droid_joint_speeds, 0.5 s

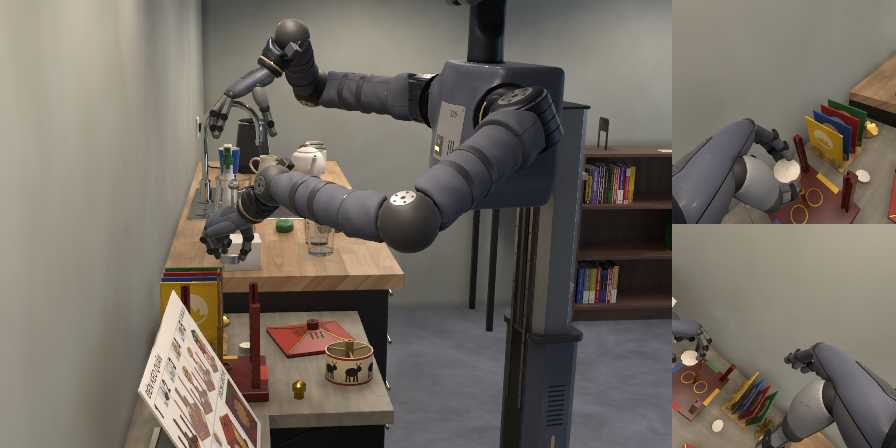R joints 89 53 -62 122 70 -98 62, 494 -198 499, 0 0 -100, 100 0 0, 96, tips 15 -12 123, 21 106 124, 4 106 125, -13 107 122, -28 104 102. L joints 63 31 -75 98 60 -45 42, 548 -34 286, -12 -40 -91, -85 51 -12, 28, tips 15 -26 124, 23 -65 125, 6 -73 126, -10 -43 56, -22 -42 51. Torso joints 881. Base. Camera 771 1583 735, -25 -94 -23, -97 26 1

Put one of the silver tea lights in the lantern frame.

[0.00, 0.00, 0.00, 0.00, 0.00, 0.00, 0.00, 0.00, 0.000, 0.000, 0.000, 0.000, 0.000, 0.000, 0.000, 0.000, 0.000, 0.000, 0.000, 0.000, 0.000, 0.000, 0.000, -0.18, -0.10, -0.11, -0.38, 0.04, 0.32, -0.28, 0.85, -0.002, 0.010, 0.002, 0.000, -0.004, 0.000, 0.000, -0.005, 0.001, 0.000, 0.002, 0.002, 0.001, 0.002, 0.004, 0.000, 0.000, 0.000, 0.000]
